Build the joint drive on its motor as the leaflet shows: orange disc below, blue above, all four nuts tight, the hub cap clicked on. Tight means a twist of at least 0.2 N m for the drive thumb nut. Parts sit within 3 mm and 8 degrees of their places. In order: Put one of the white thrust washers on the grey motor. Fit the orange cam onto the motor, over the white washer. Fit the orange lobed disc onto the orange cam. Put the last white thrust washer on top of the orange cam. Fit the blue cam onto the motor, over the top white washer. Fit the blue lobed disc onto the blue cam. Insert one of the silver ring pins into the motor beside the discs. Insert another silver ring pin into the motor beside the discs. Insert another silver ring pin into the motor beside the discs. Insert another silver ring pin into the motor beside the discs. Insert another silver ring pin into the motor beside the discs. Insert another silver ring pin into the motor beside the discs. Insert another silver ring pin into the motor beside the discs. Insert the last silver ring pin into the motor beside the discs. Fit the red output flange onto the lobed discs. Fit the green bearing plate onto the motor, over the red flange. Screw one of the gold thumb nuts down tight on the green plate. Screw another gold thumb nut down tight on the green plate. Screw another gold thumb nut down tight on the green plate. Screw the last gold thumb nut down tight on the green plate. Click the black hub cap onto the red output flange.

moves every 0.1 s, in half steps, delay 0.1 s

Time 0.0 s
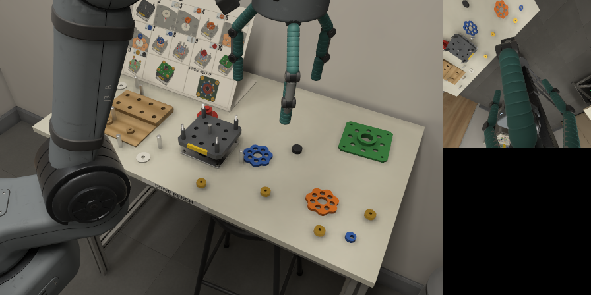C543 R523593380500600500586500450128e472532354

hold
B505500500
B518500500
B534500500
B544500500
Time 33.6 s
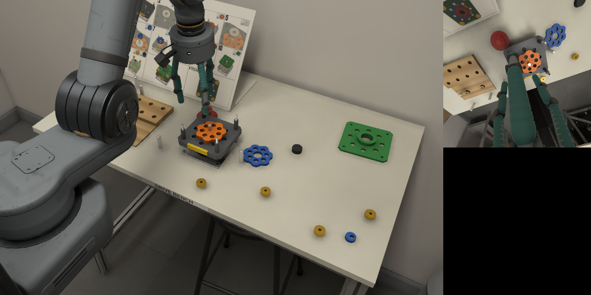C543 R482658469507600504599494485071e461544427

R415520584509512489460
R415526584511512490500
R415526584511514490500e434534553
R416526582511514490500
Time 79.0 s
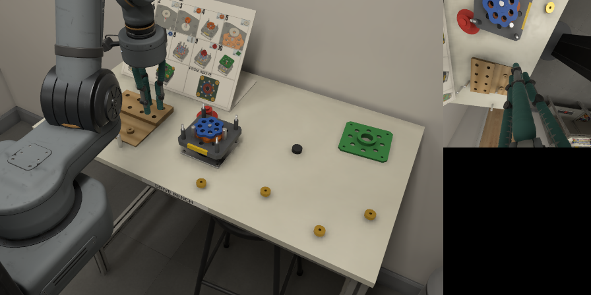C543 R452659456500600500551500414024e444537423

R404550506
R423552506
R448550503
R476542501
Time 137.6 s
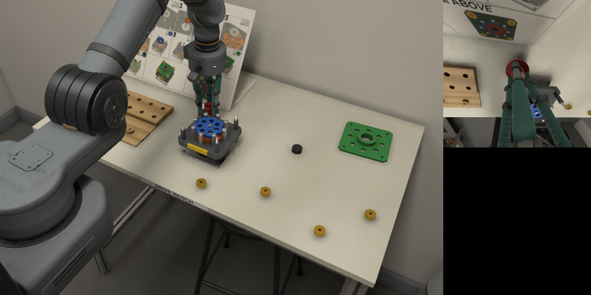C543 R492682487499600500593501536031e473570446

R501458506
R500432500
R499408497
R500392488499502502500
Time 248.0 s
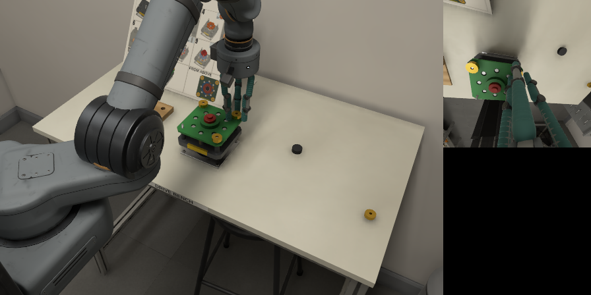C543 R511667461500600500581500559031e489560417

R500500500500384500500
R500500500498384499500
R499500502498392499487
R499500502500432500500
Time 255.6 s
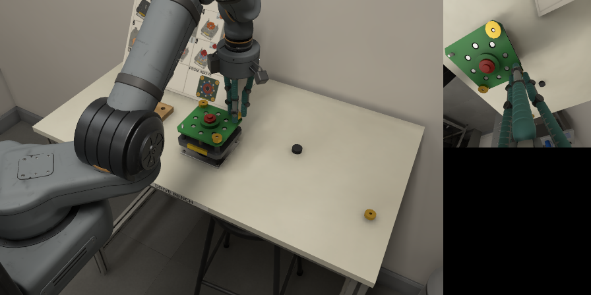C543 R511668461500600499552500585024e489560418

R503500499500618500500
R503500499500616500500
R503500499501616498500
R503500499501618498500
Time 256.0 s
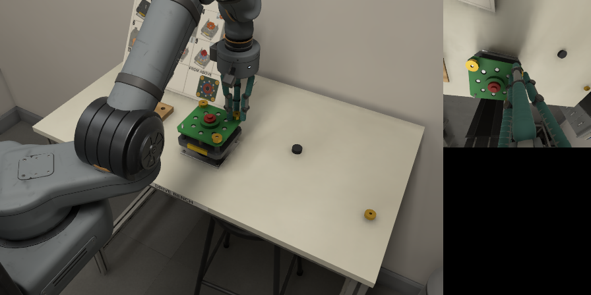C543 R511668461500600499599500515024e489560418

R503500499501618498500
R503500499501616498500
R503498499501616498500e500500496
R503498499501616498500
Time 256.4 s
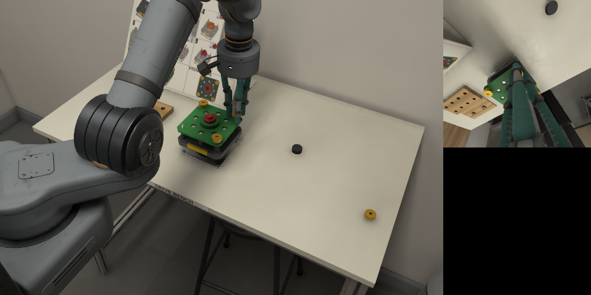C543 R511668461500600499574499433024e489560418

R503498499501616498500
R503498499501616498500
R503498499501616498500
R503498499501616498500
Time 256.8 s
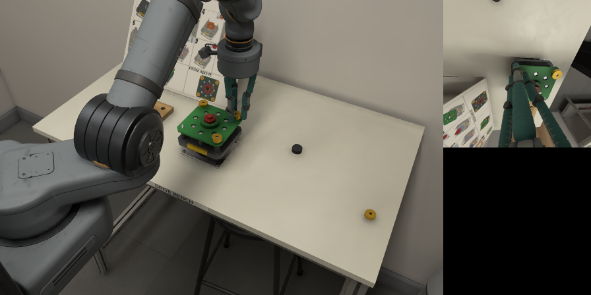C543 R511668461500600499508499400024e489559419

R503498499501616498500
R503498499501616498500
R503498499501616498500e498496496
R503498499499616497500
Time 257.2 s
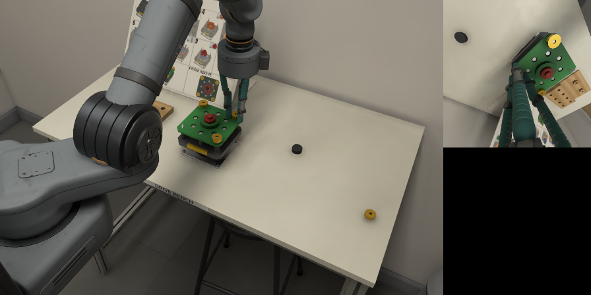C543 R511668461500600500428499430024e489559419

R503498499499616497500
R503498499499616497500
R503498499501616498500
R503498499500590500500
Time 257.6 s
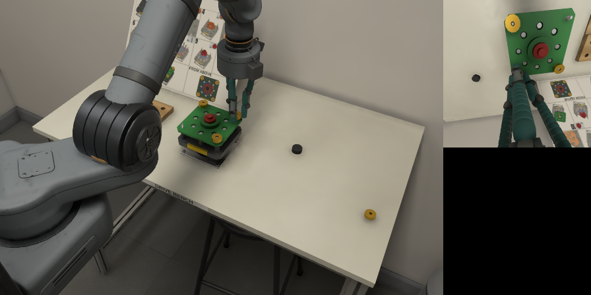C543 R511668461500600500400500510024e488558420

R503498499500544500500
hold
hold
R503498499500500500510
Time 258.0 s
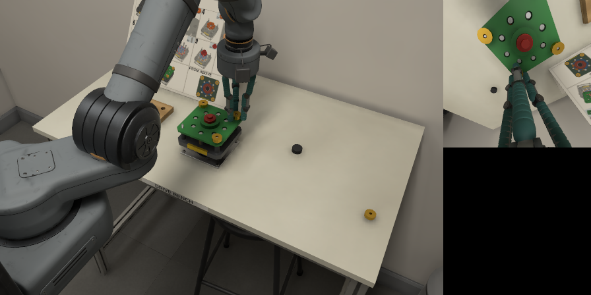C543 R511668461500600500408500539024e488558420

R503498499500500500507
hold
hold
R497500501498490499500
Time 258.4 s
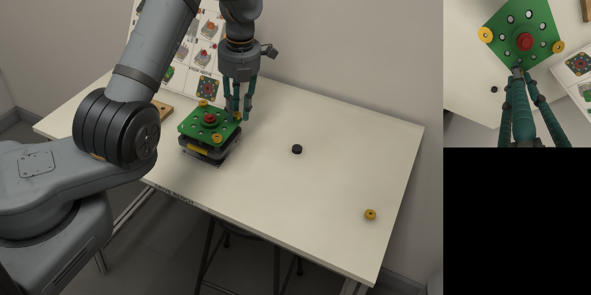C543 R512668461500600500408500540031e489557420

R497500501498450499500
R497502501500408500500e503508492
R501502498500388500500
R501500498500384500500
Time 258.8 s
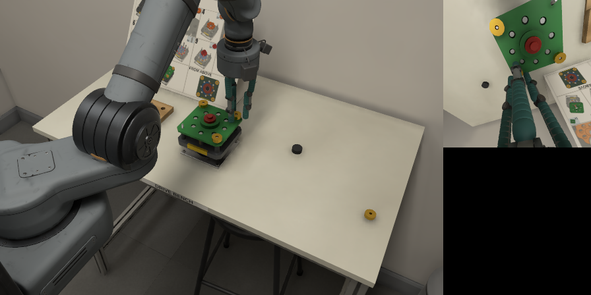C543 R511668461501600499401501483031e489559419

R499500502499384502500
R499500502499384502500
R500500500500384500500
R501500498500384500500
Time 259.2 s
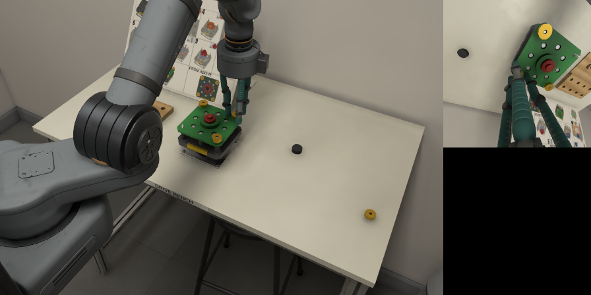C543 R511668461501600500450500414031e489559419

R500500500500384500500
R499500502499384502500
R500500500499384502500
R500500500500384500500
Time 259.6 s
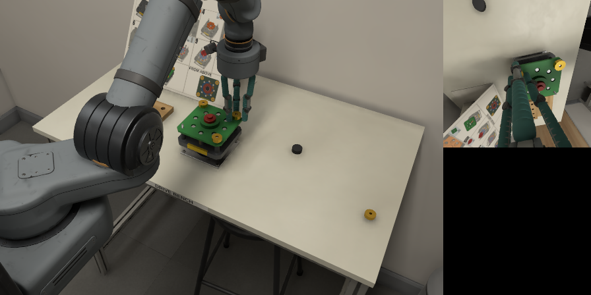C543 R511668461500600500524499403031e489559419

R500500500500384500500e501508494
R500500500500384500500
R501500498498384499500
R500500500498384499500
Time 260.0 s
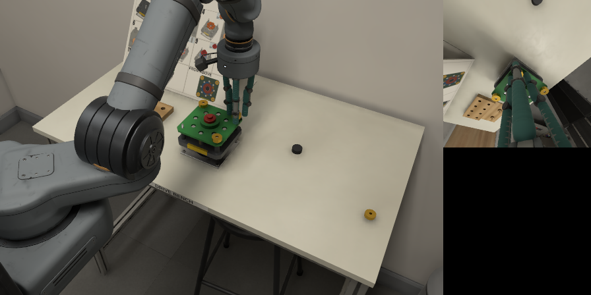C543 R511668461501600500594499466031e489560417

R499502502499384502500
R500500500499384502500
R501500498500386500500
R500500500500384500500
